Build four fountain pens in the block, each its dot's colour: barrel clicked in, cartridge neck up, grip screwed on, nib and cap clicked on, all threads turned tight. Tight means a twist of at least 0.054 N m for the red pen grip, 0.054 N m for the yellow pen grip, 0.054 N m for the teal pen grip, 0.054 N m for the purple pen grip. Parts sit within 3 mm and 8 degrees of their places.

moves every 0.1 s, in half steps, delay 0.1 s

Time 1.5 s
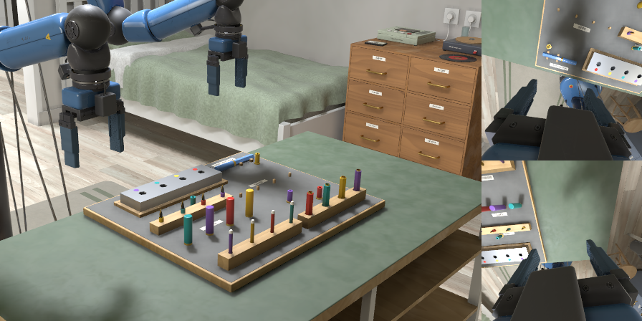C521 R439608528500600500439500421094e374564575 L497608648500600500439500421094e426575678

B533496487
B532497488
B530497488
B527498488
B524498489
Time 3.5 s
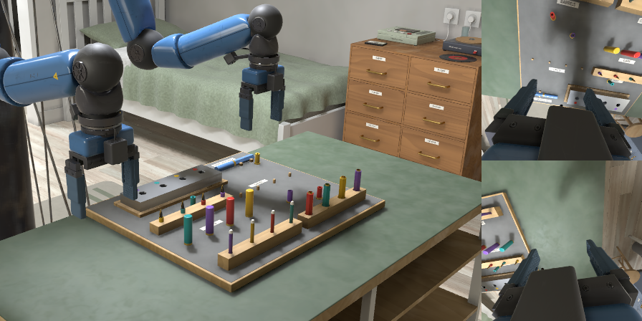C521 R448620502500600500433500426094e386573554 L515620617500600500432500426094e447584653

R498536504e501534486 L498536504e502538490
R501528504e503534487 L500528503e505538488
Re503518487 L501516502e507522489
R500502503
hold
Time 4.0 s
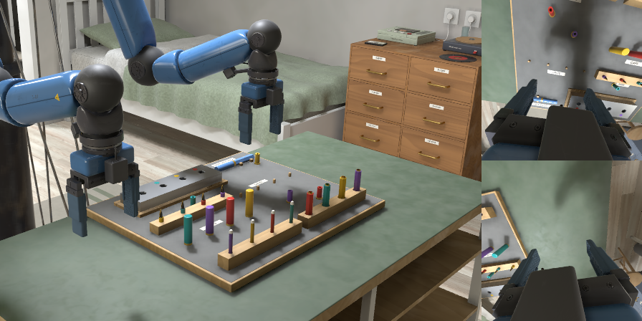C521 R448626502500600500433500426094e386583554 L515626617500600500432500426094e447594653

R498502504
hold
L503502503
L514502491499500498500
L531504477496500495500
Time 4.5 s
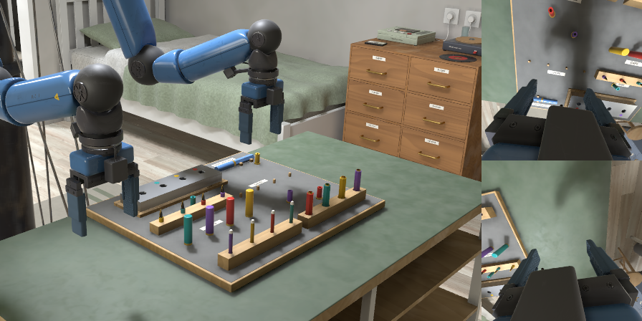C521 R448626502500600500433500426094e386583554 L516626617500600500432500426094e447594652

L556506461490500490500
L582508448483500483460
L596510444481500480460
L600512446479500478460
L602516447479500478500
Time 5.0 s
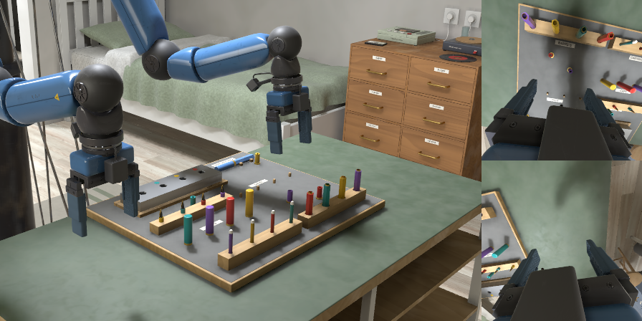C521 R448626502500600500433500426094e386583554 L535628604513598488432500426089e456589648

L601518450479500478460
L594522457481500480465
L580524465483500480500
L555524478489500486500
L529520491
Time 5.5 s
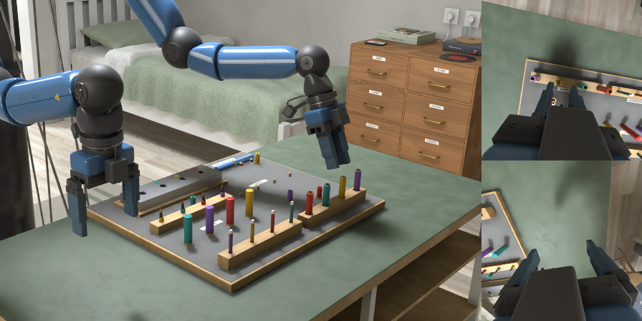C521 R448626502500600500433500426094e386583554 L559634592530592473432500426032e469580644

L510512500
hold
hold
L500502503
hold
hold
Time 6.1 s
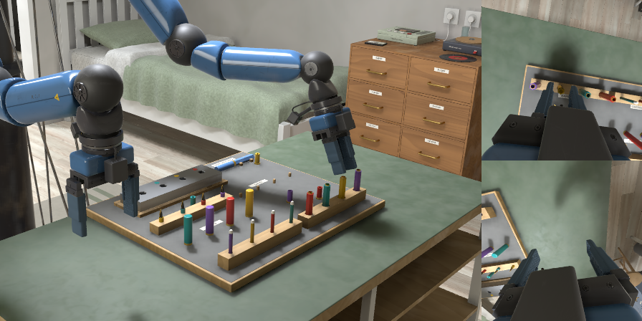C521 R448626502500600500433500426094e386583554 L562635591531591472432500426032e471578643

hold
hold
hold
L499502506
L499504506
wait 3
L502516499
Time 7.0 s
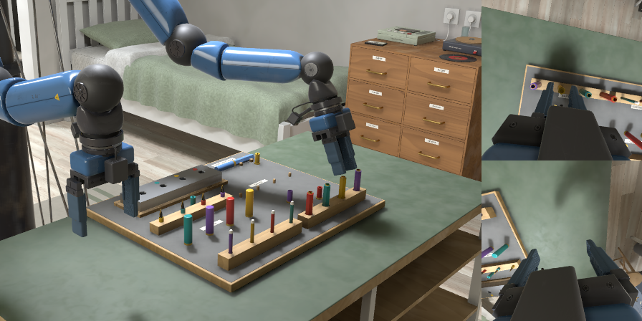C521 R448626502500600500433500426094e386583554 L562636591531591472432500426032e471579643

L503532497
L502542499
L500542500
L500530503
L500518503
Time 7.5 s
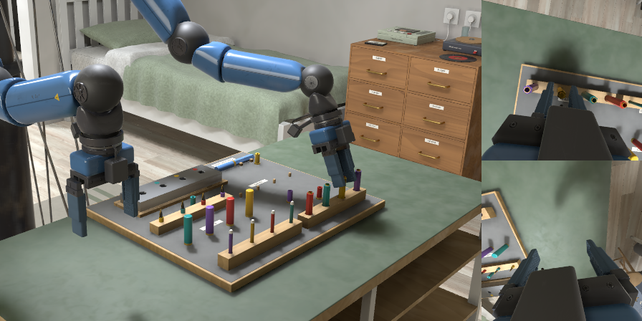C521 R448626502500600500433500426094e386583554 L562644590531591472432500426032e473577642

hold
hold
L500500503499500498468
hold
hold
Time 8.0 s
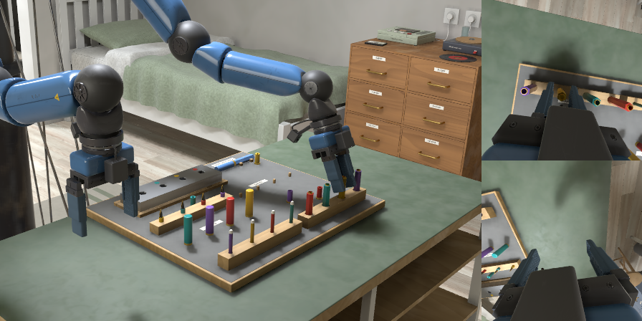C521 R448626502500600500433500426094e386583554 L562646590531591471432500426032e473577642

L501502504
hold
hold
hold
L500502503
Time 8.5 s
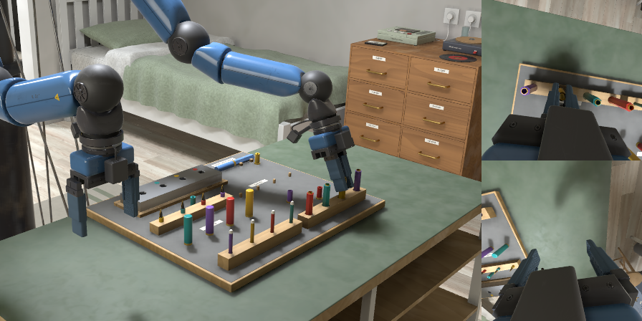C521 R448626502500600500433500426094e386583554 L562646590532590471432500426013e473577642

hold
L500504503
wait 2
L500486503
L500466503
L500448503
L493440504
L466448510
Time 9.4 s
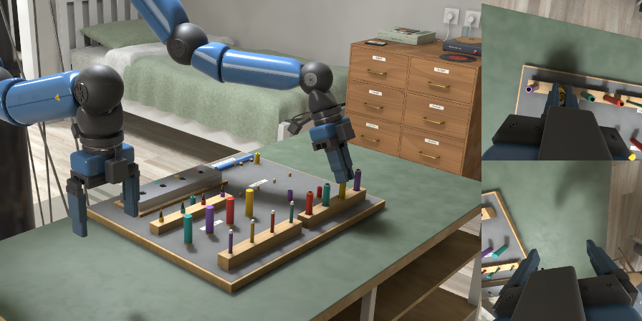C521 R448627502500600500433500426094e386583554 L562639590532590471432500426013e471578643

L436462517
L411474521
L397482523
L393490524
L391494525
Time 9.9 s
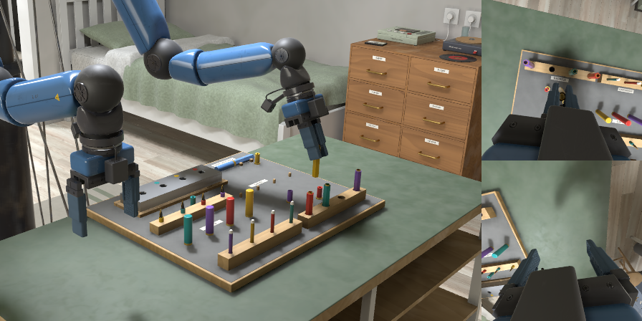C521 R448626502500600500433500426094e386583554 L544628594532590471432500426013e455590648

L391498525500500503500
L391502525
L391504525
L391506525
L391508525
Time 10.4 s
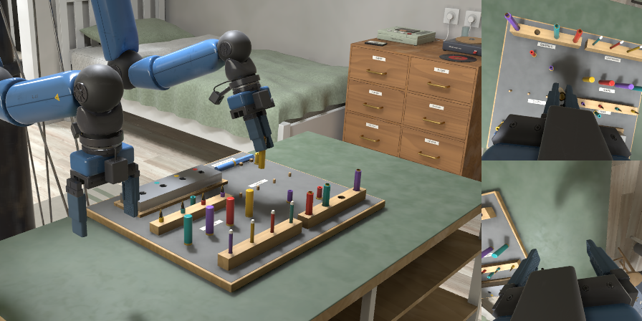C521 R448626502500600500433500426094e386583554 L514627600531590471433500426013e431598659

L391512525
L392516526
L395520524
L407526522
L421532521
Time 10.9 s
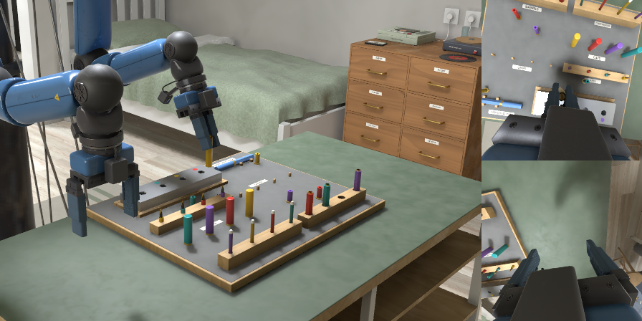C521 R448626502500600500433500426094e386583554 L482630606531591471433500426013e404598678

L450532515
L475526508
L493518504
hold
hold
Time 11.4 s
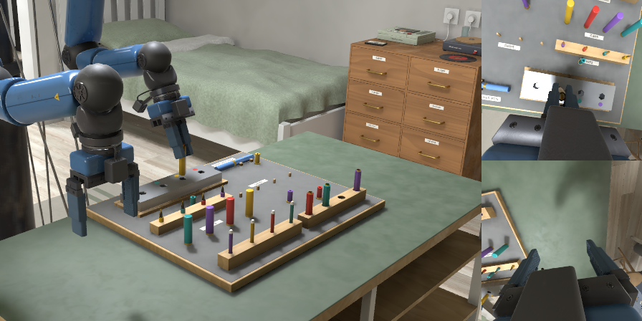C521 R448626502500600500433500426094e386583554 L472636608531591471433500426013e400596685

hold
hold
hold
hold
hold
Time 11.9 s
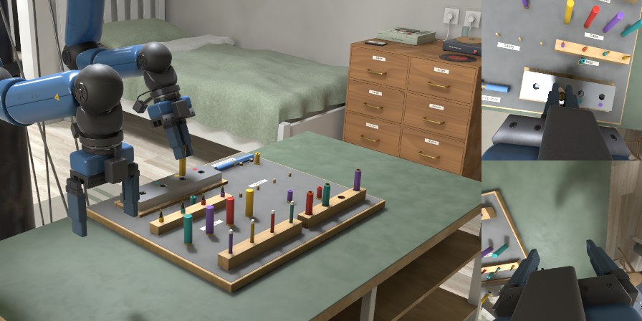C521 R448626502500600500433500426094e386583554 L472636608531591471432500426013e400596685

hold
L502502506
hold
hold
L503504503
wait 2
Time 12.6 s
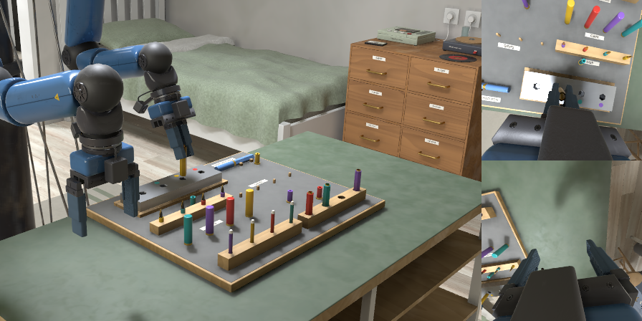C521 R448626502500600500433500426094e386583554 L472636608531591471432500426013e400596685

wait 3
L499506506
L499510508
L499514508
L499518506
L501522504
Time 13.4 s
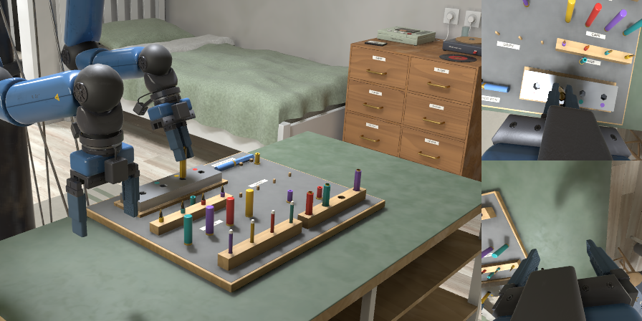C521 R448626502500600500433500426094e386583554 L472638608531591471432500426013e399596685

L501524504
L501528504
L501532504
L501530504
L501532504
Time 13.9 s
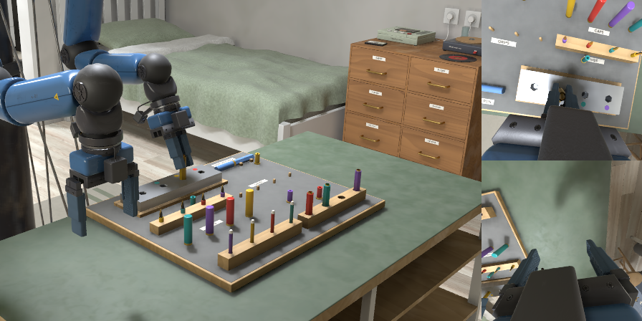C521 R447626503501600500433500426094e386583554 L472643608532590471432500426013e399595686

L501534504
hold
L501520504
L502512506
L502504506
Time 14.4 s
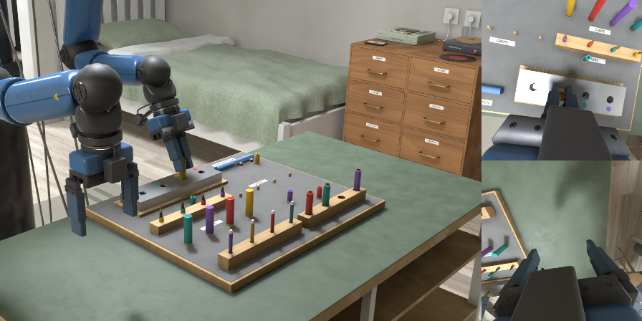C521 R447626503500600500433500426094e386583554 L472644608532590471432500426013e399595686

L501498504
hold
hold
hold
hold
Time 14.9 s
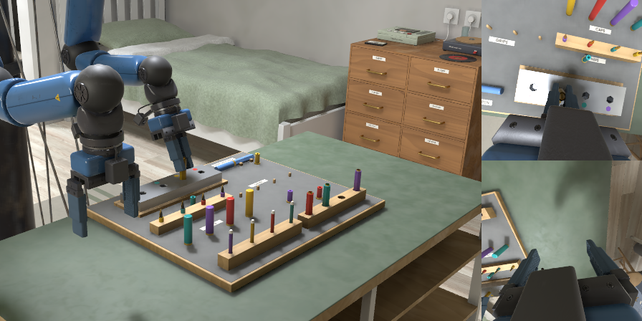C521 R448626502500600500433500426094e386583554 L472644608531591471432500426013e399596686

L501500504
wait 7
L501502504500500500519
hold
hold
hold
hold
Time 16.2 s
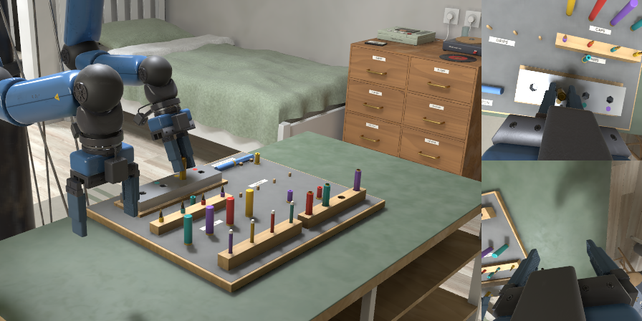C521 R448626502500600500433500426094e386583554 L472644608531591471432500426031e399596686

hold
hold
L509500498
L523498487
L547496472
L571494460
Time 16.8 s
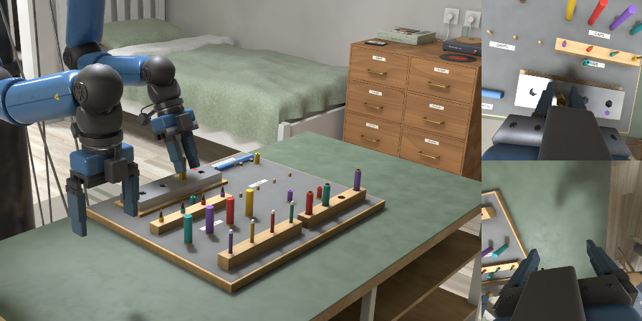C521 R448626503500600500433500426094e386583554 L475643606531591471432500426032e401596683

L590488455
L598484458
L600482464
L601480469
L600480470
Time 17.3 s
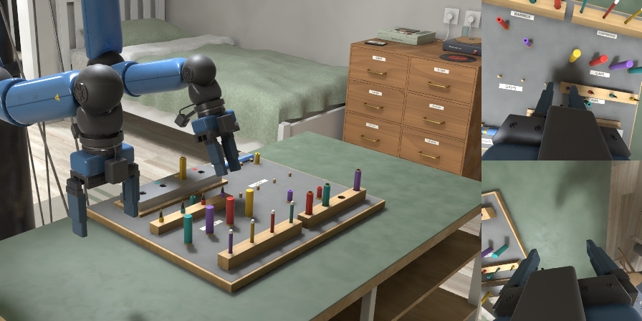C521 R448626502500600500433500426094e386583554 L501639594531591471432500426032e419600665

L601480471
L604480472
L605482473
L603484475
L605488476
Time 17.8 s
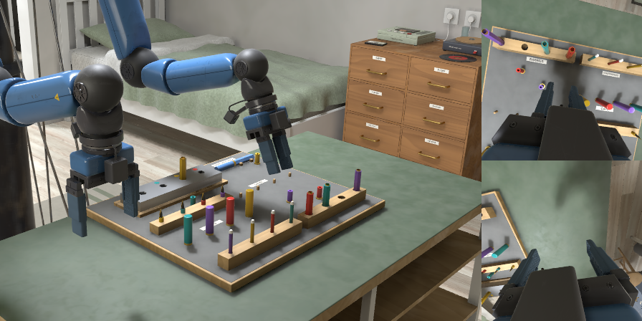C521 R448626502500600500433500426094e386583554 L529634585531591471432499426032e443594650

L599494478
L587504483
L562512488
L535520495
L513518500
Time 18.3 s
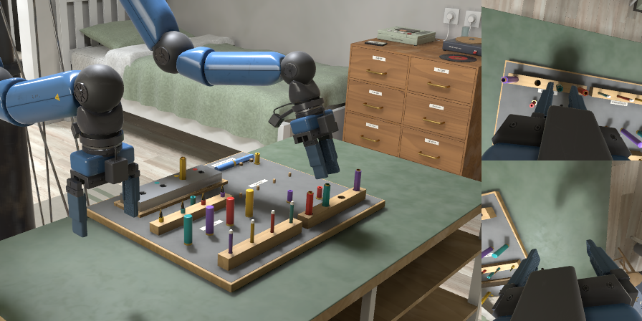C521 R448626502500600500433500426094e386583554 L551634579530591471432499426032e464582640

hold
hold
hold
hold
hold
hold
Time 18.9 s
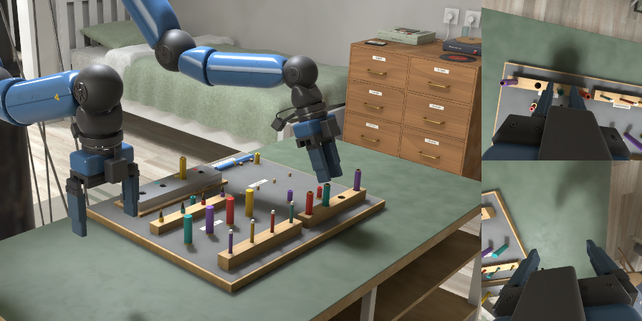C521 R448626502500600500433500426094e386583554 L552636579531591471432500426032e465581639

hold
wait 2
L497518503
L497534503
L498542501
L501542502
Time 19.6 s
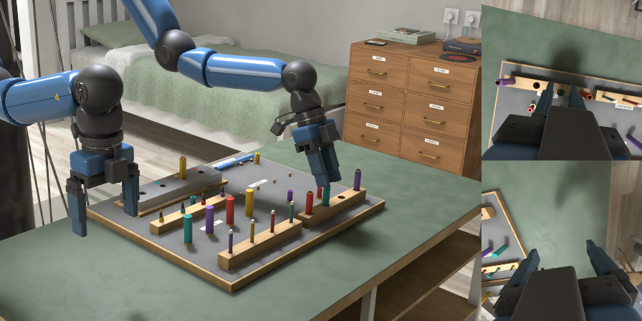C521 R448626502500600500433500426094e386583554 L552639579531591471432500426032e465581639

L500530503
L500516503
hold
L500502503
L501500504500500500468
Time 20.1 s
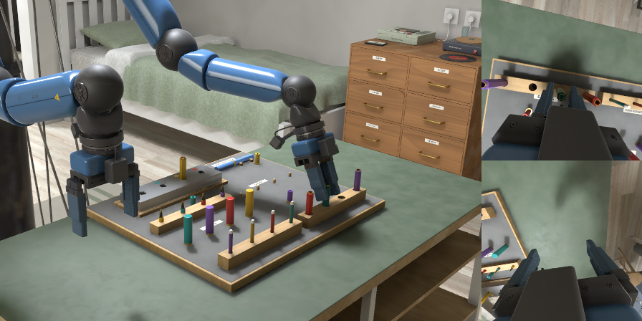C521 R448626502500600500433500426094e386583554 L552646579531591471432500426032e466581638

hold
L500502503
hold
hold
hold
hold
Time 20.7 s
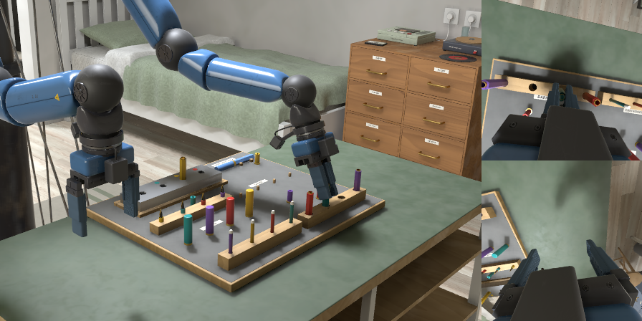C521 R448626502500600500433500426094e386583554 L552646579531591471432500426013e466581638

hold
L501504504
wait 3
L500486503
L500466503
L500446503
L491440505
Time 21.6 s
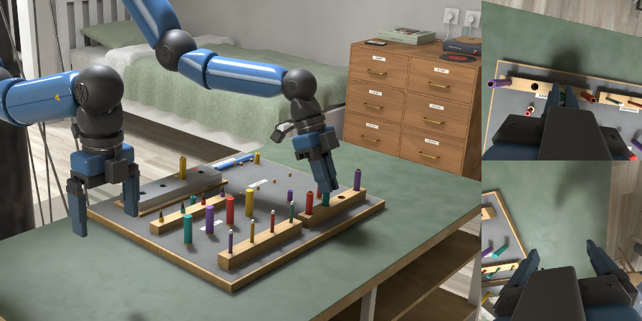C521 R448627502500600500433500426094e386583554 L552641579531591471432500426013e465581639

L465448511
L436462517
L413474520
L397482523500500500500
L391490525
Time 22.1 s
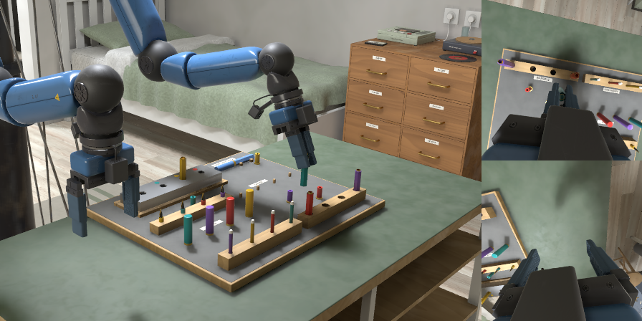C521 R448626502500600500433500426094e386583554 L537629582531591472433500426013e455589643

L391494525
L390498523
L388502525
L391504525
L391506525
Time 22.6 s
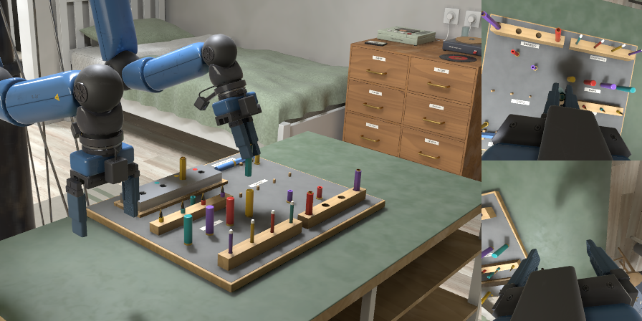C521 R448626502500600500433500426094e386583554 L507627588532591472433500426013e432598655

L389508526
L391512525
L391516525
L394520525
L405526523
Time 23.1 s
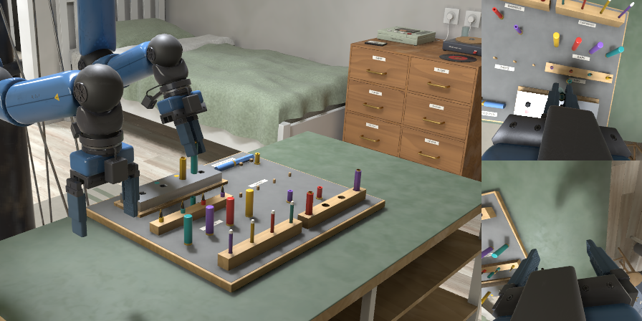C521 R448626502500600500433500426094e386583554 L477629594532591472433501426013e413599672

L421532521
L449532514
L475528508
L493518504
L500508503
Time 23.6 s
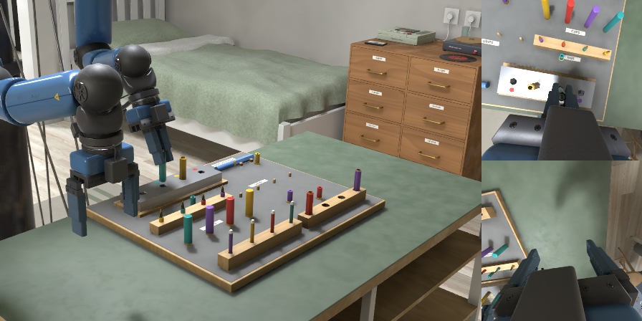C521 R448626503500600500433500426094e386583554 L461636597531591472433500426013e407597686

hold
hold
hold
hold
hold
L503506503
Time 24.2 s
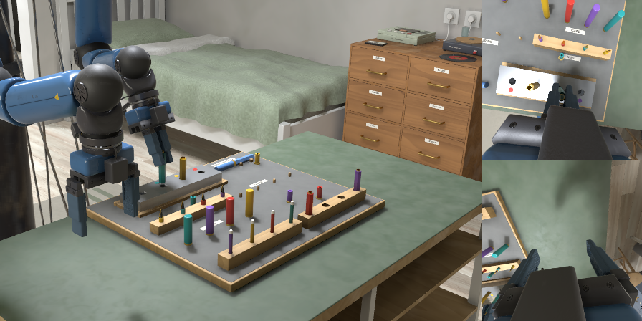C521 R448626502500600500433500426094e386583554 L461636597531591472433500426013e407597687

L505510503
L505514503
L503518503
L501522504
L499528506
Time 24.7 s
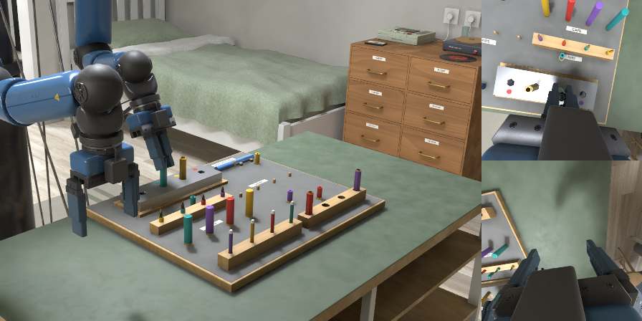C521 R448626502500600500433500426094e386583554 L462639597531591471433500426014e407597687

L501538504
L504540502
L503530503
L503534503
L503534503
